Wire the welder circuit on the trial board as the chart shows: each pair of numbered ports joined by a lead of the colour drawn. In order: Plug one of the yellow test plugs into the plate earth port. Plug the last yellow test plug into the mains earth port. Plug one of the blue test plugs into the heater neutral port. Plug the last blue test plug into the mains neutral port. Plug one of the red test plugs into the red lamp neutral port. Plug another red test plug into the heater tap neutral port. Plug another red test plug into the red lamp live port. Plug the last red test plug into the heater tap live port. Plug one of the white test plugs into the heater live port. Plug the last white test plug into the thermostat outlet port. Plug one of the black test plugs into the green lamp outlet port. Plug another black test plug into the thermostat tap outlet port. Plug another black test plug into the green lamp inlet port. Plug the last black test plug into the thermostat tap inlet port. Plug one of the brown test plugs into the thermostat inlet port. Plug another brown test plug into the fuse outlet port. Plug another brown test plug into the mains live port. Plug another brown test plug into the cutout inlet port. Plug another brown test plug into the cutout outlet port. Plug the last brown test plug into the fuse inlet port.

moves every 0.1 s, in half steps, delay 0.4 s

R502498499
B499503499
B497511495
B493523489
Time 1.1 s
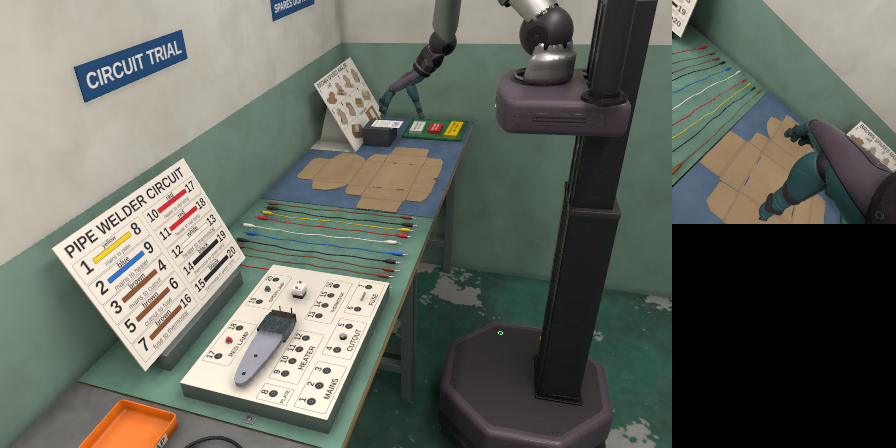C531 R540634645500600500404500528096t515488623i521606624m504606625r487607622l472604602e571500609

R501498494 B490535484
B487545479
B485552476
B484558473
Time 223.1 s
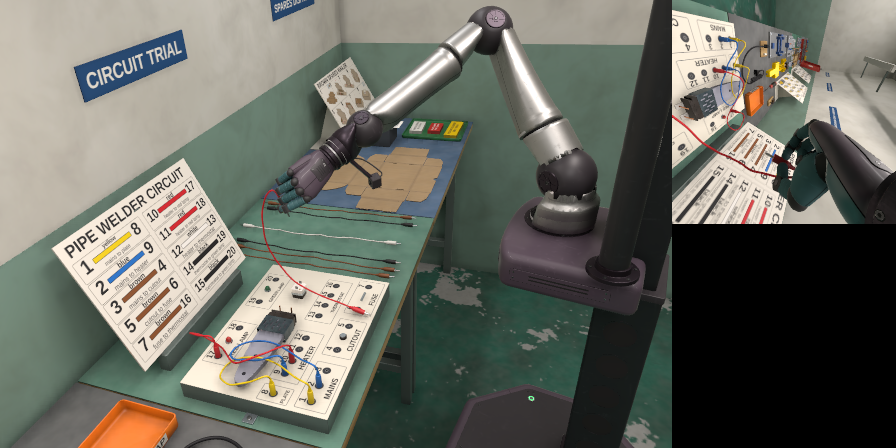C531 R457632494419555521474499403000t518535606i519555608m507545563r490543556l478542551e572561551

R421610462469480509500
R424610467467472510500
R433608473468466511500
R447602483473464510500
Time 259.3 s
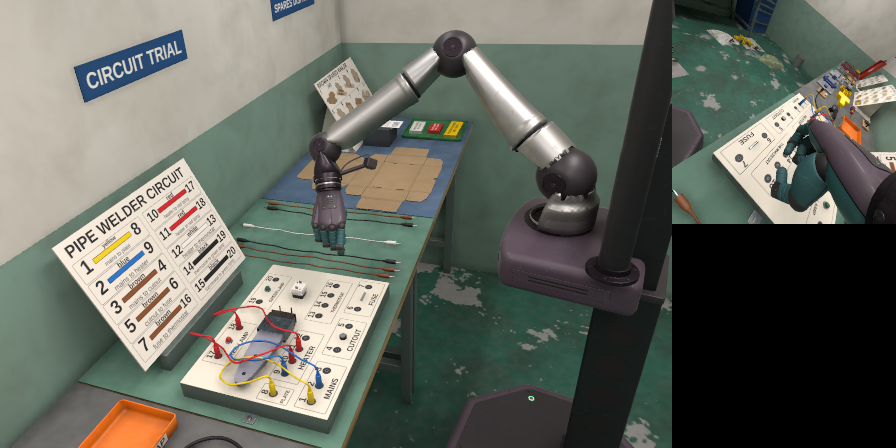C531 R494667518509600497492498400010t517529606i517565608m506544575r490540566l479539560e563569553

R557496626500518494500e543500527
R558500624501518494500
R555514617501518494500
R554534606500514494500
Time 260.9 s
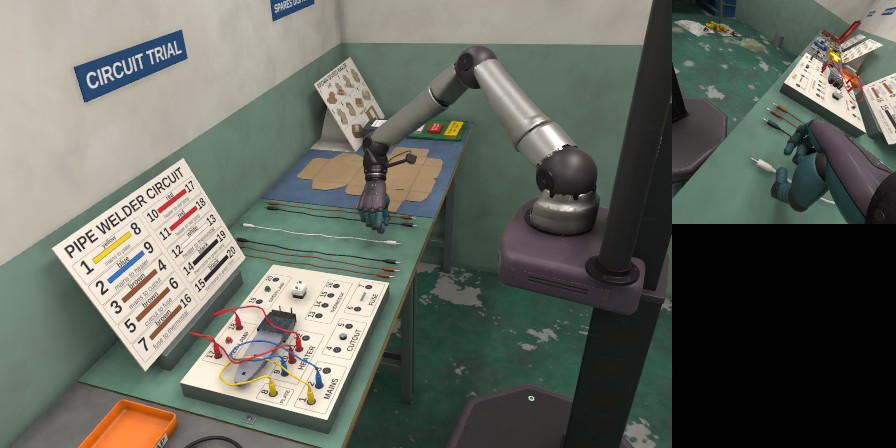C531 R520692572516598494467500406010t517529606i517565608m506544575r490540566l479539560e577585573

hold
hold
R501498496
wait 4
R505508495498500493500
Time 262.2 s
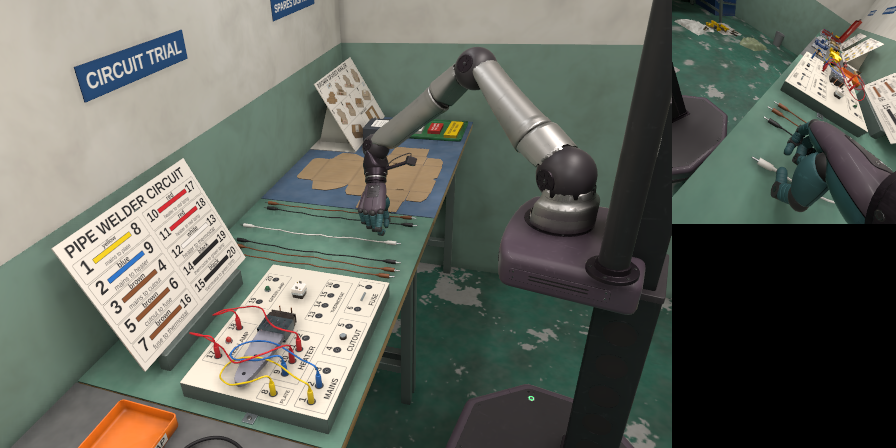C531 R520693572518598493467500406010t517529606i517565608m506544575r490540566l479539560e576586573

R507532498
R502524499
hold
hold
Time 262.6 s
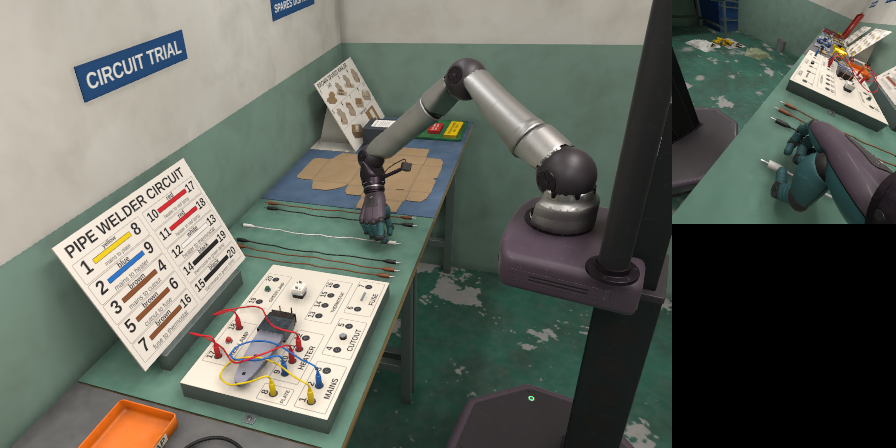C531 R523700570531595489467500406010t517529606i517565608m506544575r490540566l479539560e570593574

hold
R501502502
R501502504
hold
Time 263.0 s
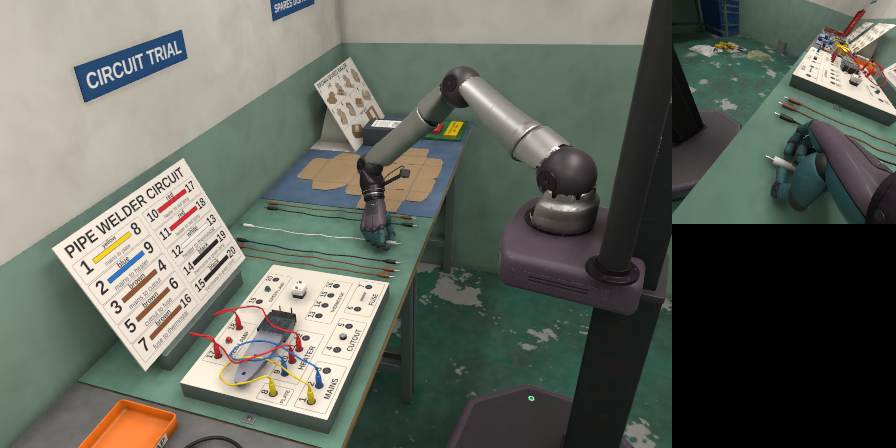C531 R524703569533594488467500406010t517529606i518565608m506544575r490540566l479539560e569595574

hold
Rt500499501
hold
Rt499498501
hold
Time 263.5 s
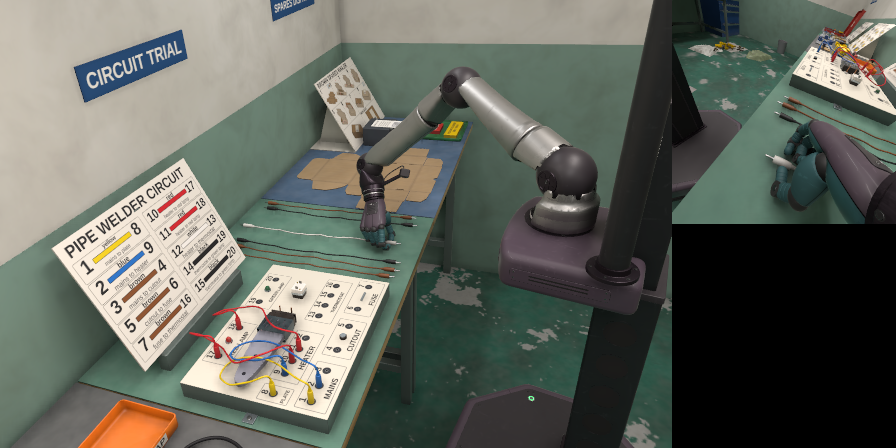C531 R524703570533594488467500406009t518530606i518565608m506544575r490540566l479539560e569596574

Rt499504500i500495500
hold
Ri501495500
Ri501495500
R502502499i501495500
Rt499498500i500495500
Rt500499500i500499500
Rt500503499i500498498m500500498r500501498l500500498
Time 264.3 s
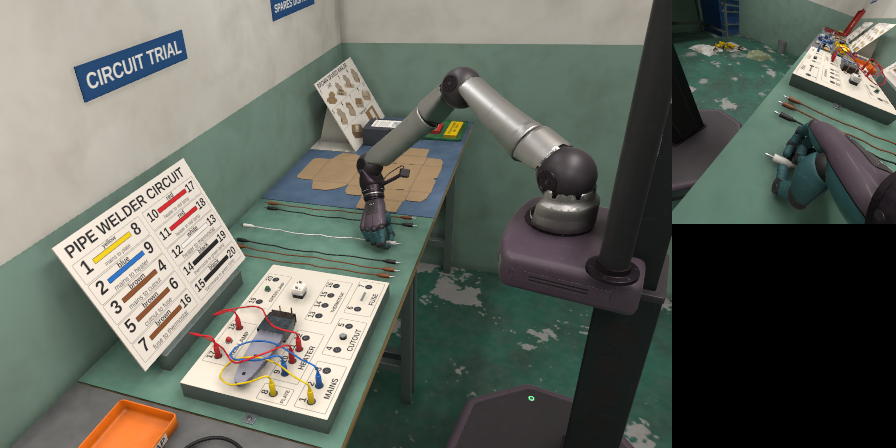C531 R524704570533594488467500406003t518534606i518560608m506544575r490540566l479539560e569596574

Rt501507497i501496497m500500497r500500497l501500497
Ri501495497m500500497r500500497
R502498499t500507498i501494498m500500497r500500497l501501497
R502492499m500500497r500500497
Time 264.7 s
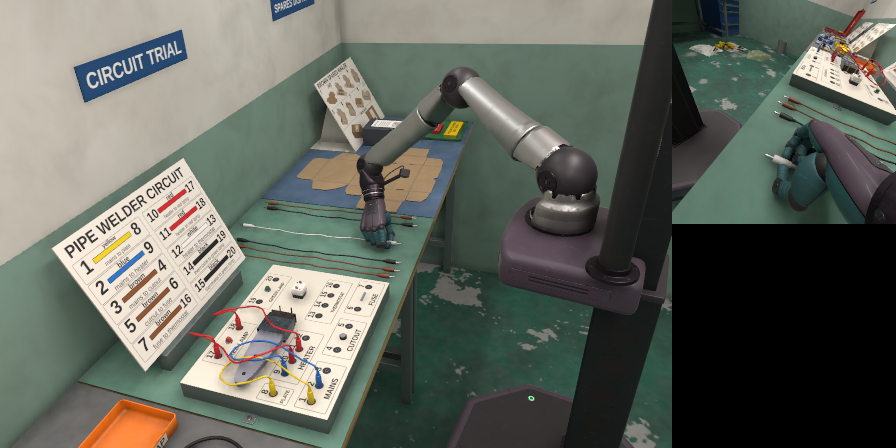C531 R524704570533594488467500406002t518533606i519556607m506544574r490540566l479539560e569596574

R502484499i501493498m500500497r500500497l500500498
R502476499i501494497m500500497r500500497l500500498
R500472498t501503498i501496498m500500497l500500498
R500468498t501503499i501497499m500500497r500501498l500501498
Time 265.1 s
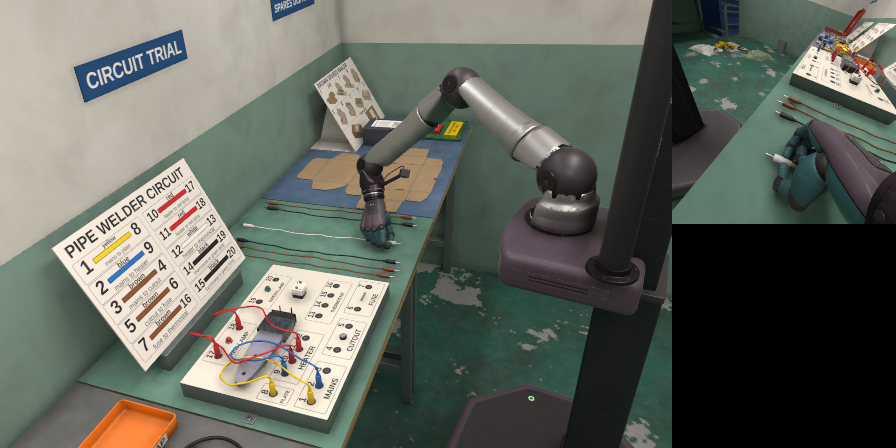C531 R524704570533594488467500406000t518535605i519556607m507544570r490540562l479540556e569596574

R500474498m500500497
R502482500r500502499
Ri500497498
hold
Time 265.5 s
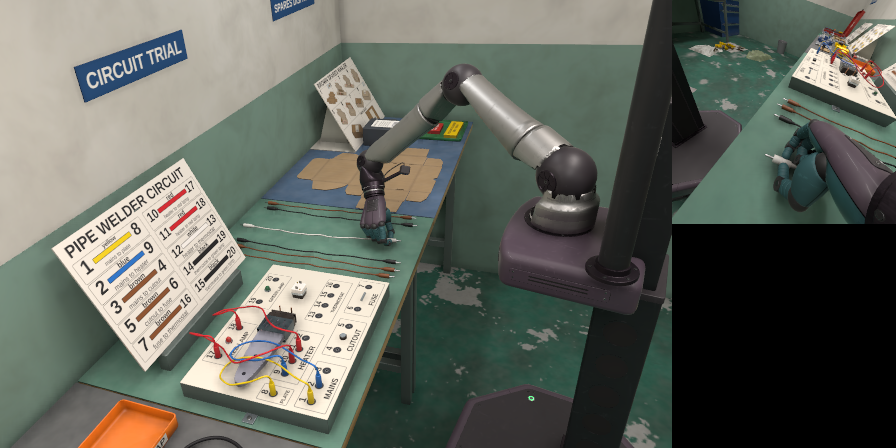C531 R524700570533594488467500406000t518535606i519555608m507544567r490540559l479540553e570593574

hold
R505478497502498507500
R512456495502496515500
R518422492505492528500m500500501l500500501
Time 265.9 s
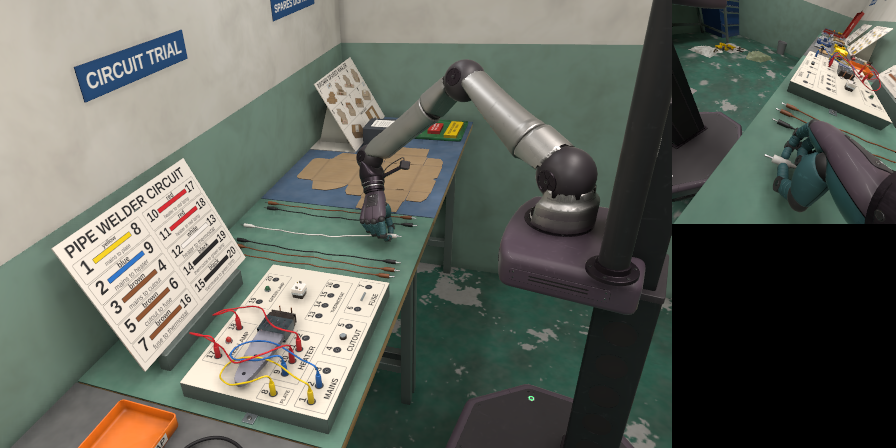C531 R524697570533594488467500406000t518535606i519555608m507544564r490542558l478541552e571591574

R525400492505490536500t500503498m500500502r500500501
R527384490508488541500
R530380489508488543500
R530378489508488543500t500502499
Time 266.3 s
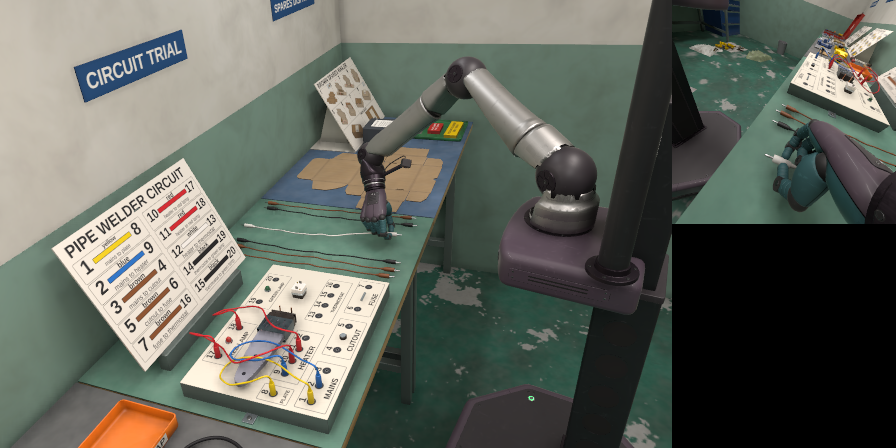C531 R524694570528595490468499405000t518535606i519555608m507544564r490542558l478541552e575585573

R531380491508488543500t501503499
R531380491506488543500t501504499i501496498m500500499r500500499
R530380489506488543500t501505498l500501499e587428433
R530382489506488543500i501495497m500501498r499501498l500501498
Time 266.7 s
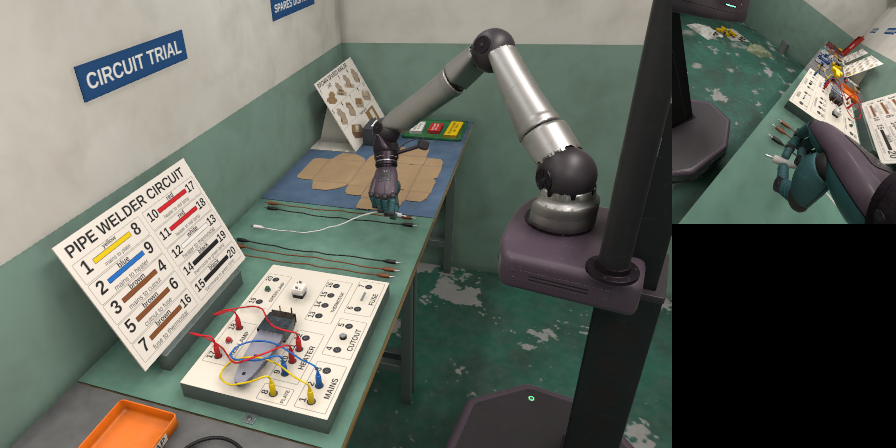C531 R528675569506600495475497403000t518535606i519555608m507544566r490542559l478541553e592568567

R530382489508488541500t500506497m500501498
R529382491508488543500i501494497r500501498
R529382491508488543500
R529384491506488543500m500500499
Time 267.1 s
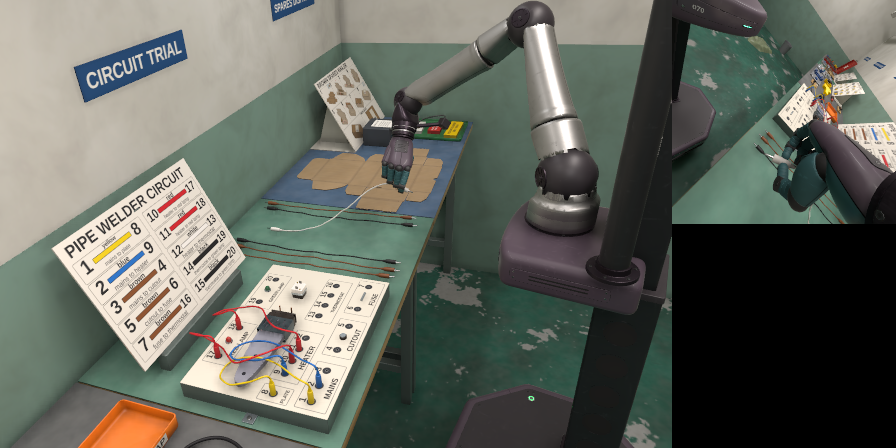C531 R532655568481598499483496402000t518535606i519555608m507544565r490542558l478541553e607555557

R527386492506488541500t501506497
R524402494505490536500
R514422495505492530500
R480446507501492527500
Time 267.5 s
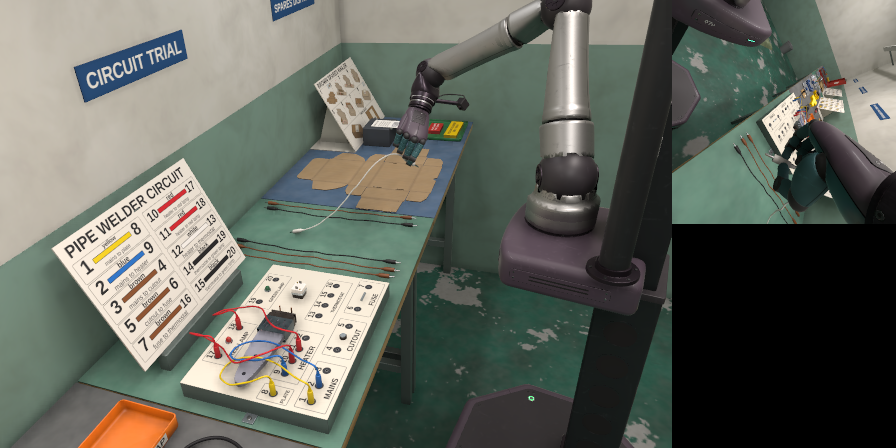C531 R535635566457590502490497401000t518535606i519555608m507545563r490543556l478542551e619547543

R441464520500492527500
R414474530499492529500t500504498i500496498
R401478535499492531500t500503499i500497499m500500501r500500501
R399480534501492531500m500499502r500499502l501499501
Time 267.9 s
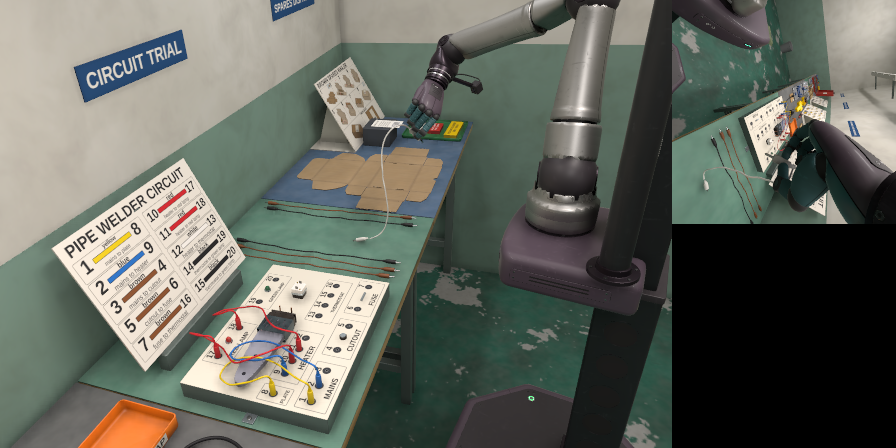C531 R538619565440580502496500400000t518535606i519555608m507545563r490543556l478542551e623543534

R403480532499492529500i501496498
R417482527500494525500t501505498i501495497
R435484521499496520500m500501500r500501499l500501500
R460478513500498515500m500501499l500501499
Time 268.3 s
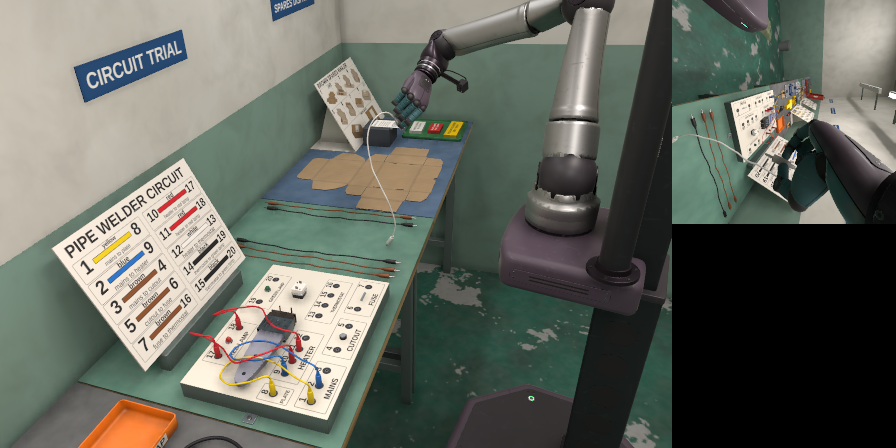C531 R524614570428569498501499400000t518535606i519555608m507545563r490543556l478542551e622550547

R483468504t500503499i500497499
R496458499m500499501r500499501l501499501
R500456498m500499502
R500456498i501497498m500499503r500499502l500499502
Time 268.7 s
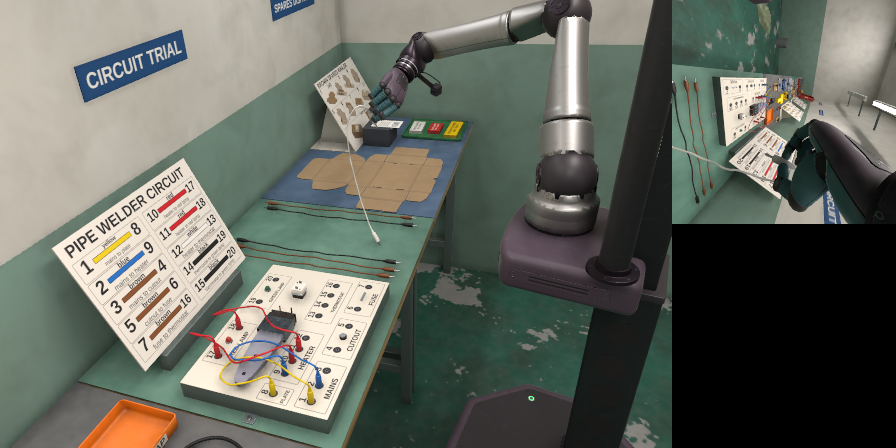C531 R510611575419559495505499400000t518535606i519555608m507545564r490543557l478541552e618556557

R502460499
R502470499
hold
hold
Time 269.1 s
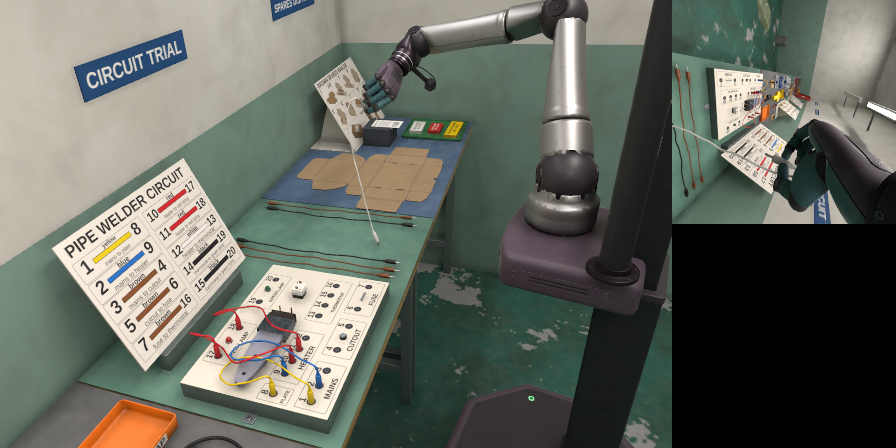C531 R508604575418557495505499400000t518535606i519555609m507544565r490542558l479541553e617555556

hold
hold
Re503504505
Re517520523
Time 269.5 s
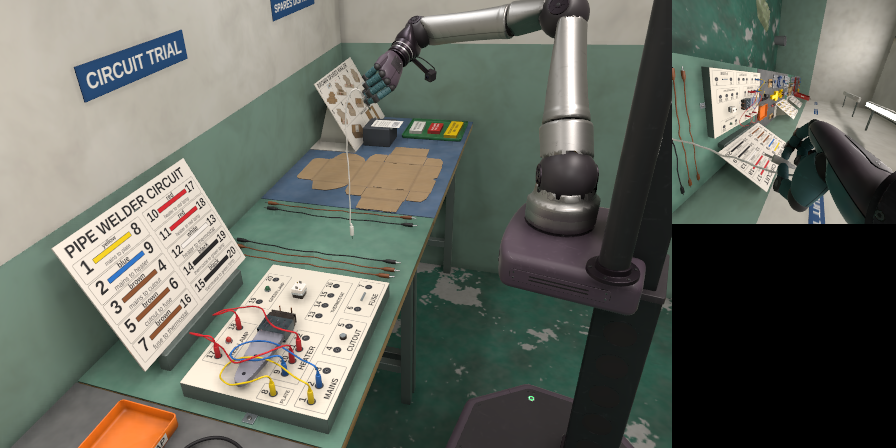C531 R508600575418557496505500400000t518535606i519555608m507544567r490542559l478540553e617554555

Re531538541
R502500499500500500500e539552551
Re538560555
Re534566556
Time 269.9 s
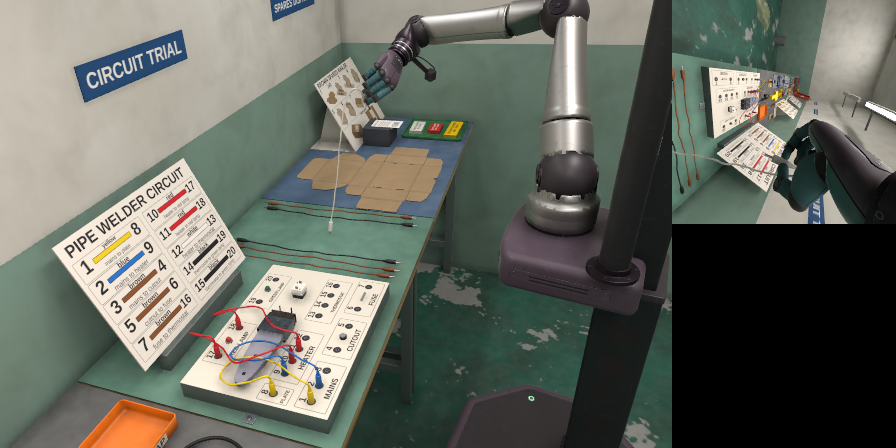C531 R508600575418557495505500400000t518535606i519555608m507544567r490542559l478540553e618555556

Re530570555
R502496499e524570551
Re514552536
hold
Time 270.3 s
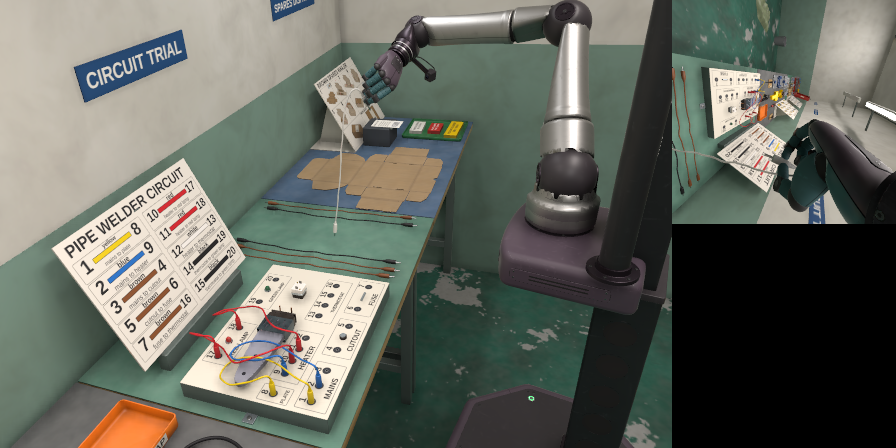C531 R508600575418557495505499400000t518535606i519555608m507544567r490542559l478540553e624564564

hold
hold
hold
hold
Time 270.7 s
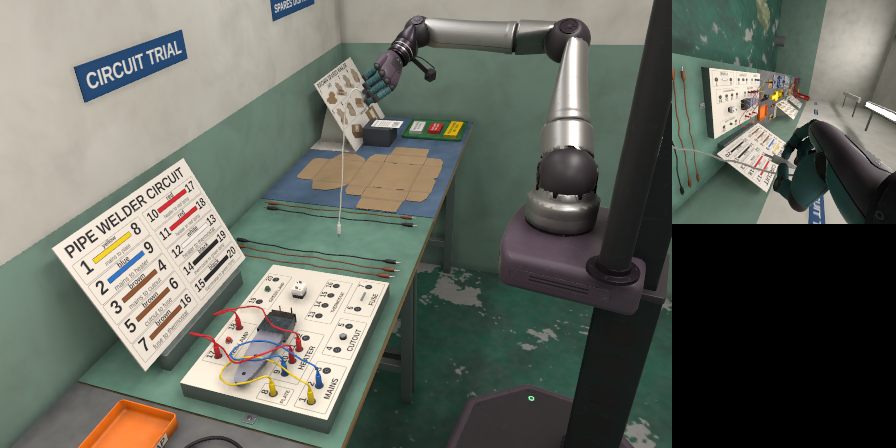C531 R508600575418557495505499400000t517535606i519555608m507544567r490542559l478540553e627573571

hold
hold
hold
hold
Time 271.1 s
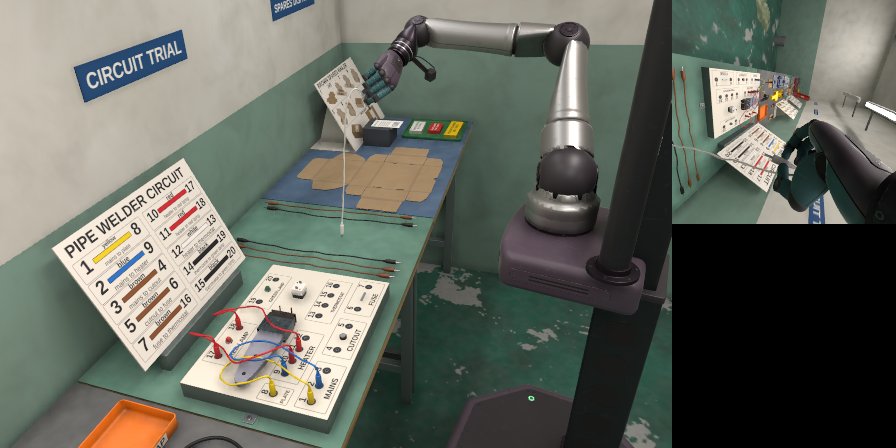C531 R508600575418557495505499400000t517535606i519555608m507544567r490542559l478540553e627574571

hold
hold
hold
hold
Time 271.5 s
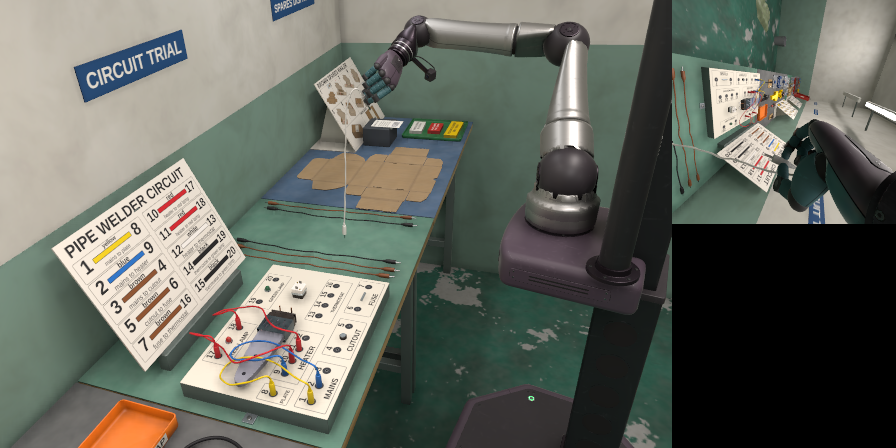C531 R508600575418557495505499400000t517535606i519555608m507544567r490542559l478540553e627574571

hold
hold
hold
hold
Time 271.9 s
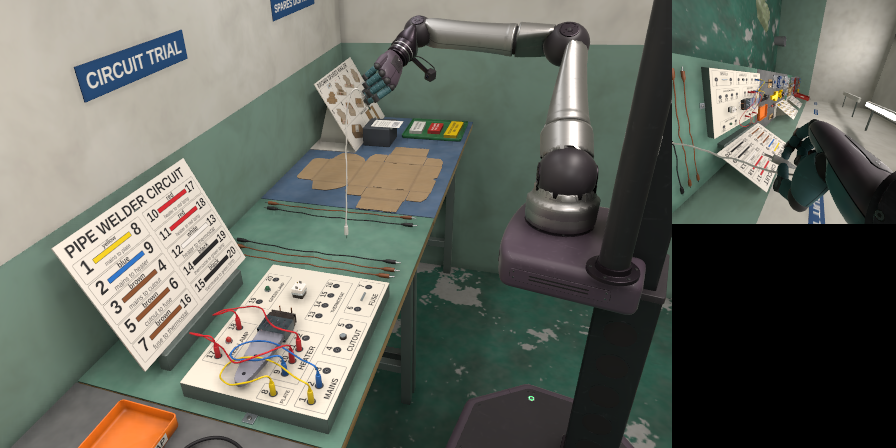C531 R508600575418557495505499400000t517535606i519555608m507544567r490542559l478540553e627574571

hold
hold
hold
hold
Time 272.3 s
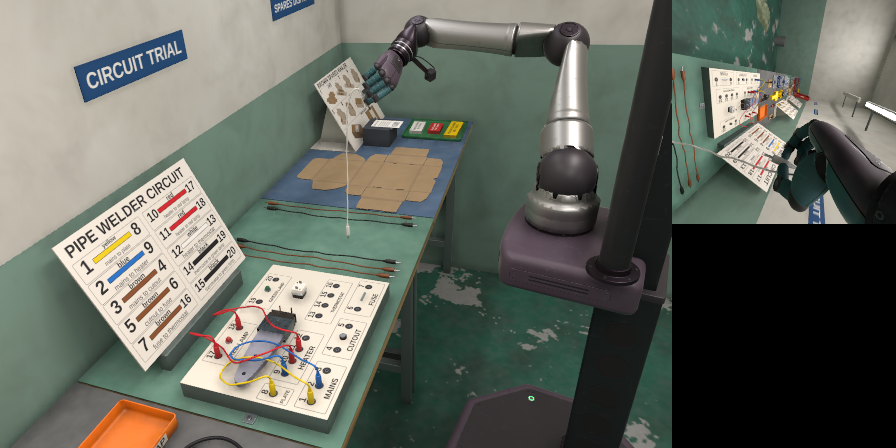C531 R508600575418557495505499400000t517535606i519555608m507544567r490542559l478540553e627574571

hold
R504472491500498500500
R508446484500494500500
R515424473500490500500
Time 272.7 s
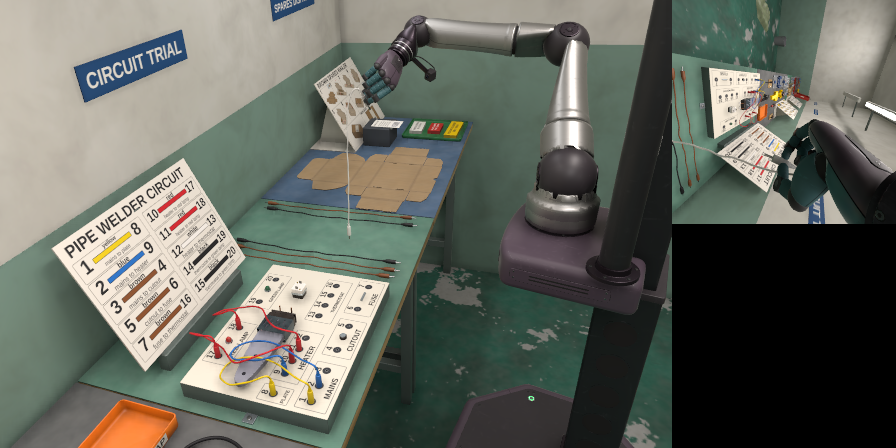C531 R508600575418557495505499400000t517535606i519555608m507544567r490542559l478540553e627574571

R519420466500488500500
R522418454500484500500
R526422445500480500500
R527442433502476500500
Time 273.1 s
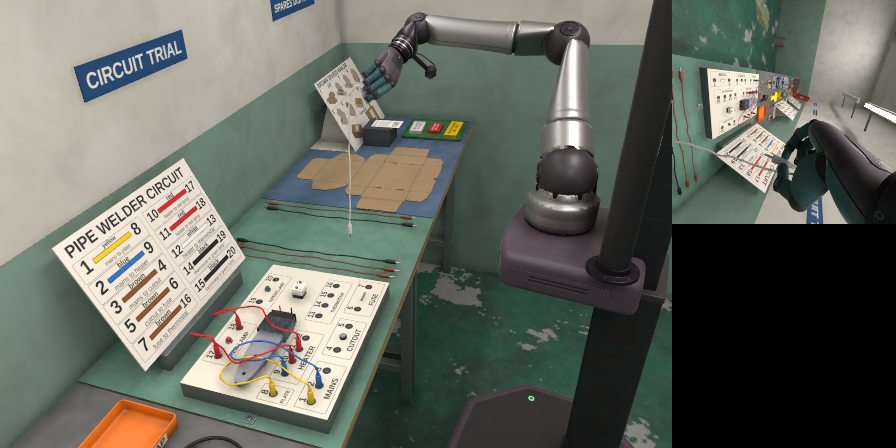C531 R509595574418557494507499400000t517535606i519555608m507544567r490542559l478540553e627572570

R530464423500474500500
R529486410500474500500
R527494400500472500500
R524498386500472500500
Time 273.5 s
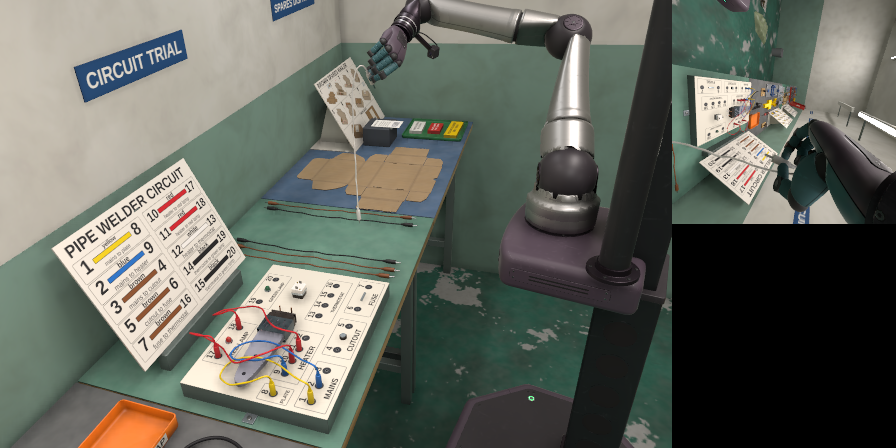C531 R513582566419557486517500401000t517535606i519555608m507544567r490542559l478540553e626568567

R522498380500472500500
R515498374500476500500e501484486
R510498370500478500500t501503498e496482484
R502500367500482500500e490478483
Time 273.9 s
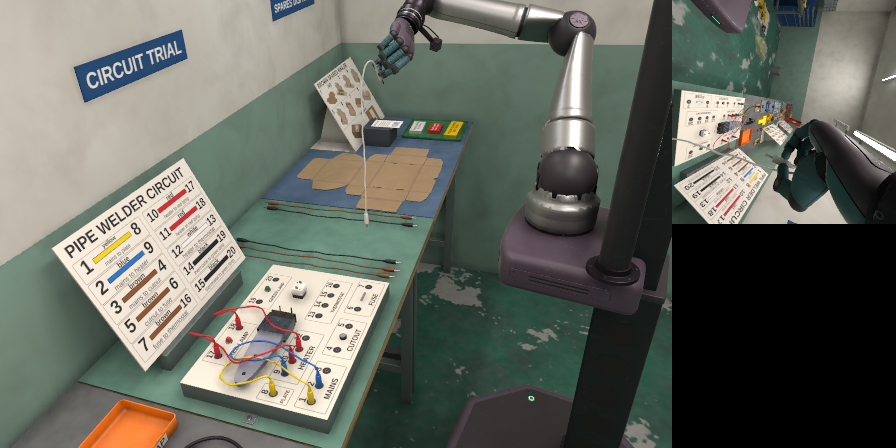C531 R517579551422558474531500405000t517535606i519555608m507544567r490542559l478540553e628566565

R495500365498486500500e483478484
R489500371498490500500e480476483
R484498381t501504499i500496498m500500499e474476481
R482498392500496502500t501505498m500501498r499500499l501501499e474476481
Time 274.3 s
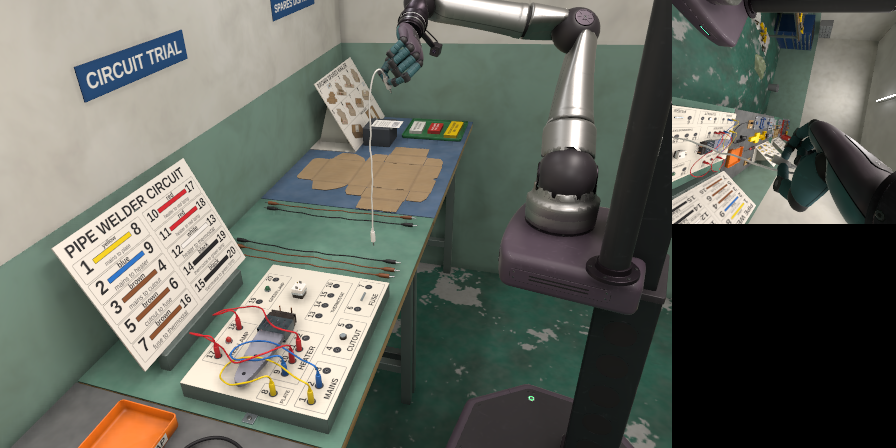C531 R519579530427558464544500410000t518535606i519555608m507544567r490542559l478540553e628564563

R481498403i501495497r499501498e472476481
R482498413t501506497m500501498l500501498e474478481
R486500424t501505498m500500498r500501498e475480484
R487500437t500503499i500497499m500500499e477484486
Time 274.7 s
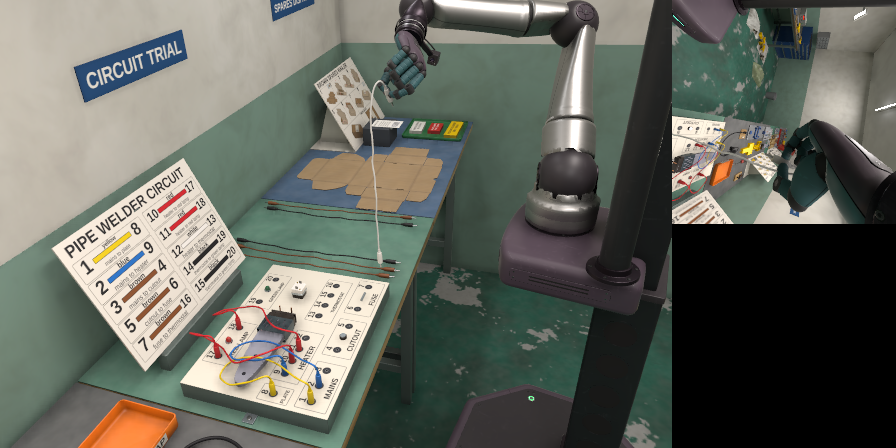C531 R517579509429558460549499413000t518535606i519555608m507544566r490542559l478540553e624559559

R490500448m500500501r500500501l501500501e481486487
R492498459m500500502r500499502l501499502
R495498470m500499502
R499498481i501497498m500499502
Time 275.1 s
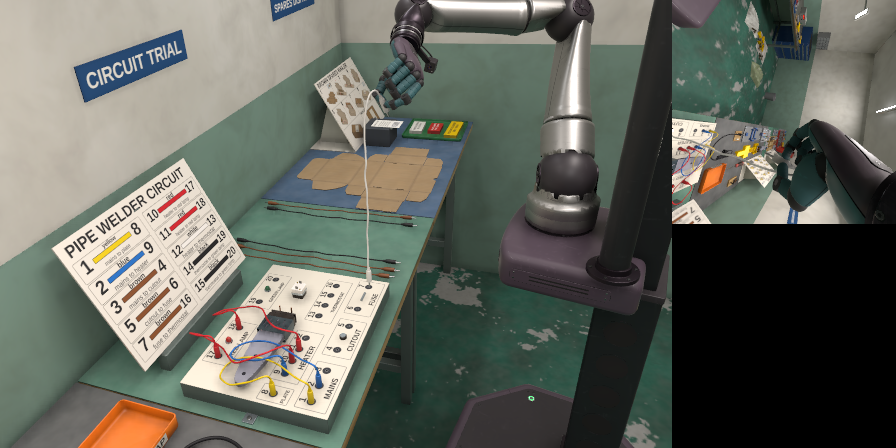C531 R514579495429558460549500413000t518535606i519555608m507545564r490543557l478542551e620556556

hold
hold
hold
hold
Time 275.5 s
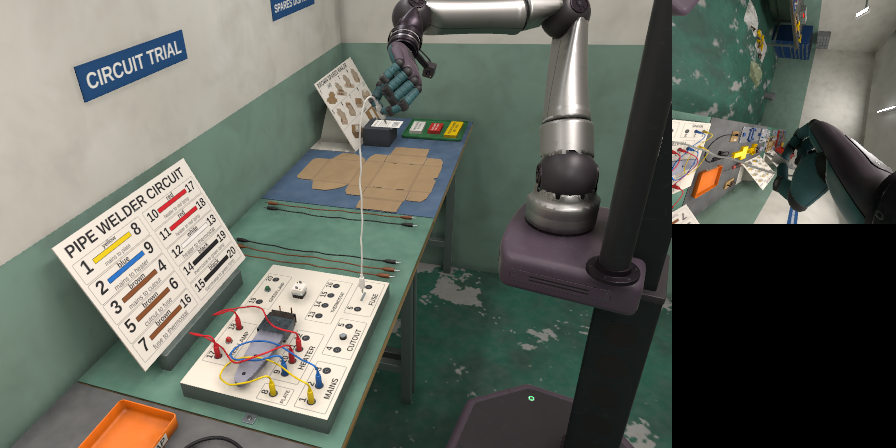C531 R512579488429557459549500413000t518535606i519555609m507544565r490542559l479541553e617554555

hold
hold
hold
hold
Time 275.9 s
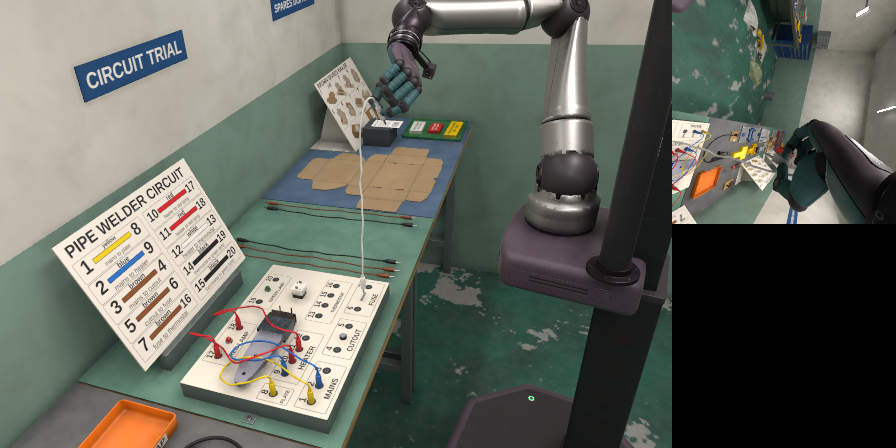C531 R512579487429557459549500413000t518535606i519555608m507544566r490542559l479541553e617554555

hold
R504536499
R505572497
R489596501e481520526
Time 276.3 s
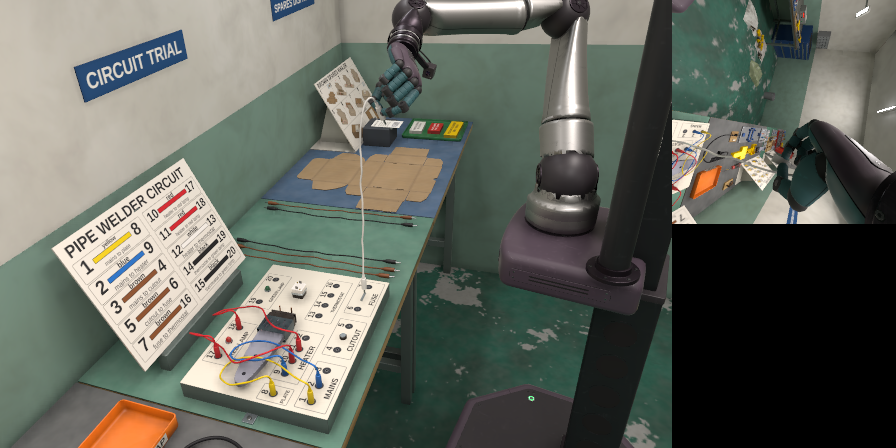C531 R512579487429557459549500413000t518535606i519555608m507544566r490542559l479541553e617554555

R467594510e457518524
R433580520i500496498e428516523
R409568527t501504498m500501499e408522522
R392562535500504502500t501505498i501495497m500501498r500501499l500501499e400528522
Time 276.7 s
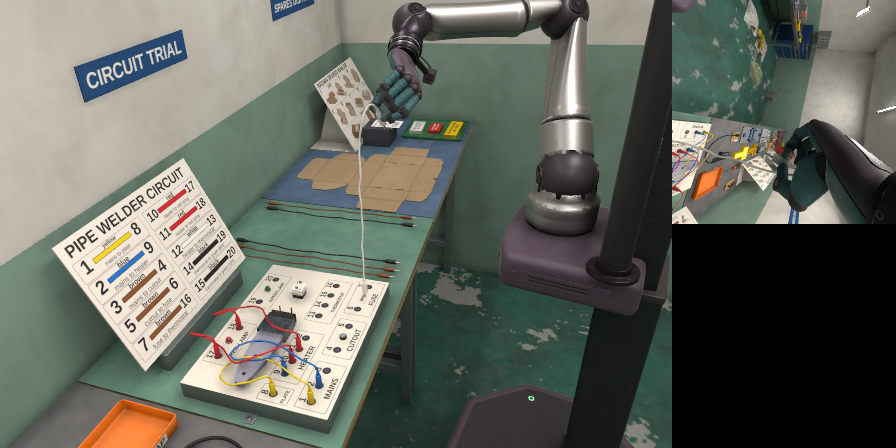C531 R512586487429557459549500413000t518535606i519555608m507544566r490542559l479541553e617556558

R387562538500508502500t501506497m500501498r500501498
R386564537499514504500i501494496m500500498l500501498
R388570534499518504500
R394582521499522504500r500500499
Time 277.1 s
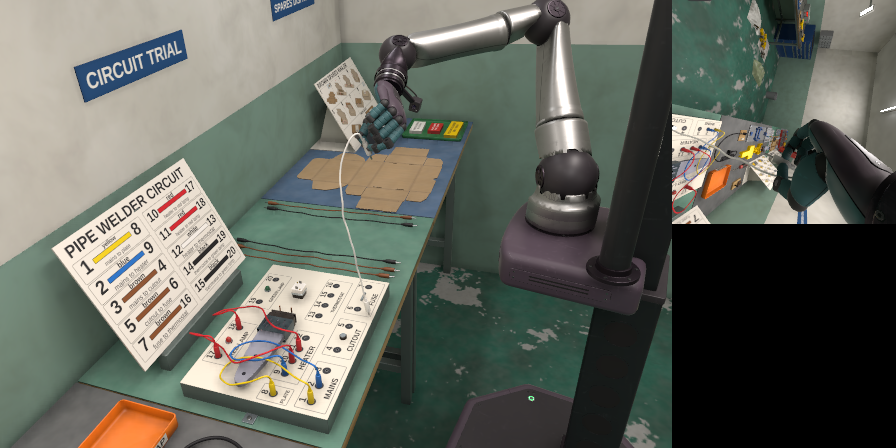C531 R501599491429557459550499413000t518535606i519555608m507544566r490542559l479541553e603560562

R402592504499528504500m500500499
R413604486501534502500
R422610472501538502500
R429614462500538502500
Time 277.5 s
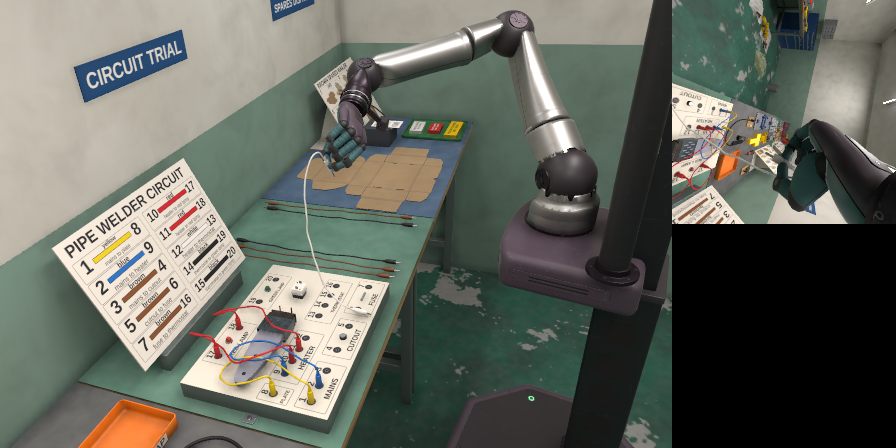C531 R481611497425556464543499410000t518535606i519555608m507545564r490543557l478542551e588567565

R434614457498538501500
R449616448494532499500
R466616440490522498500
R491614430482506498500
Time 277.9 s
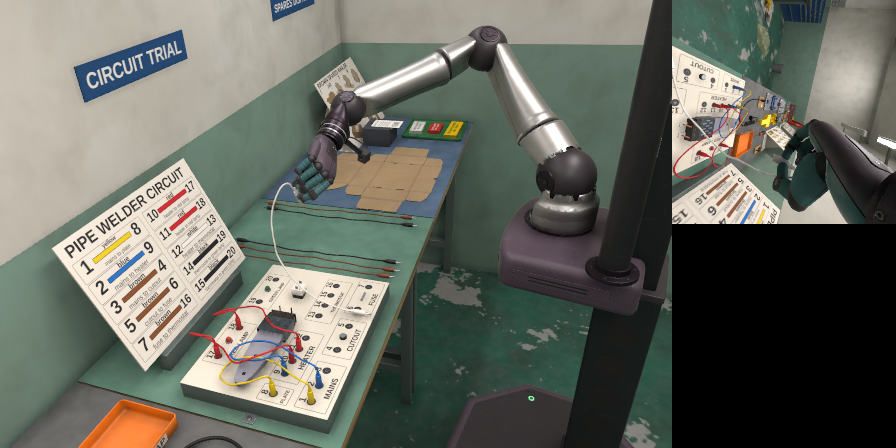C531 R466628495419555478526500404000t518536606i519555608m507545563r490543556l478542551e575574566

R513608423474492496500
R532598419466480496500
R541588419464474495500t500504498i501496498e478684530
R540584430468466496500t500502499i501497499m500500501e482674514
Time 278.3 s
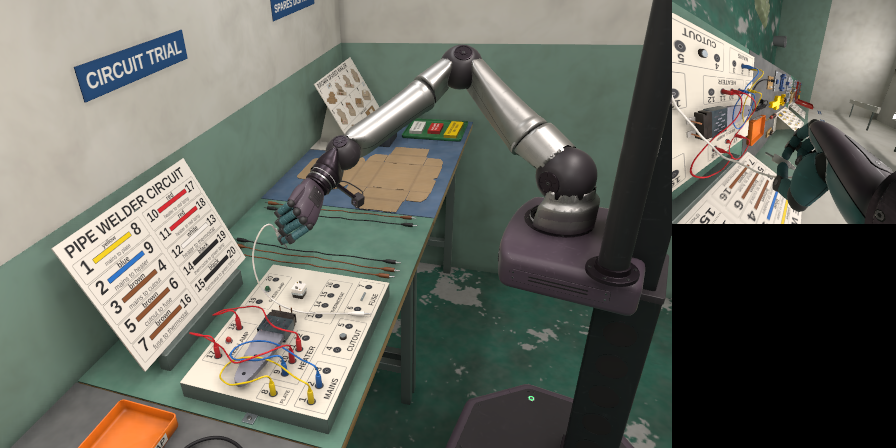C531 R457648487417555489510496401000t518536606i519555608m507545563r490543556l478542551e562588566

R534582445474464496500m500500502r500500501l501499501e483648496
R520570468484464496500t500503499m500500503r500499502l501499502
R512552486492470498500i500497498
R505530497
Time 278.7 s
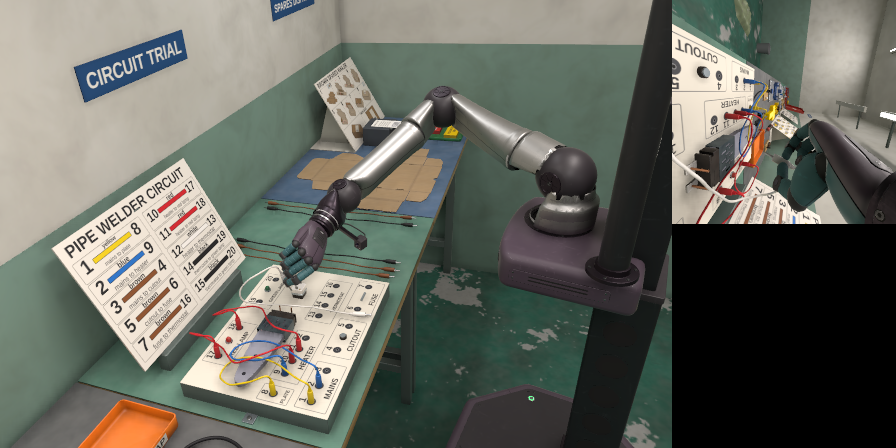C531 R461665473421554470520478405000t518535606i519555608m507545563r490543556l478542551e557617571

R504514501500490500500
hold
hold
hold
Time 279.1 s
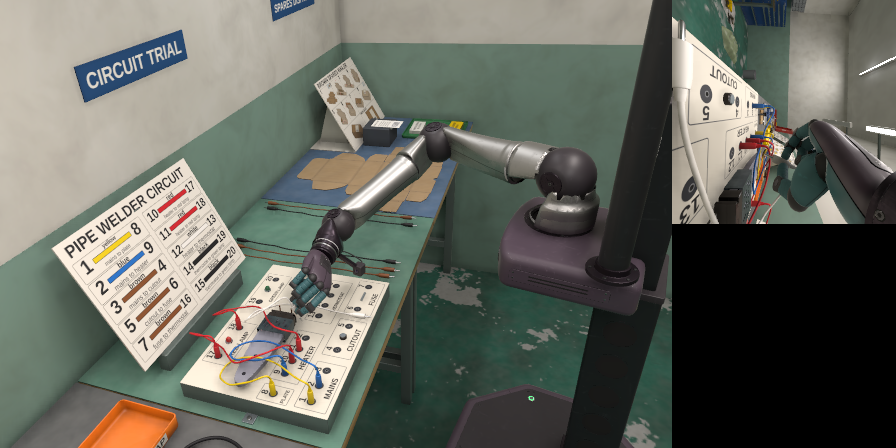C531 R465676467430552451538469413000t518535606i519555608m507545566r490542558l479541553e554630569

hold
hold
R500496500
hold
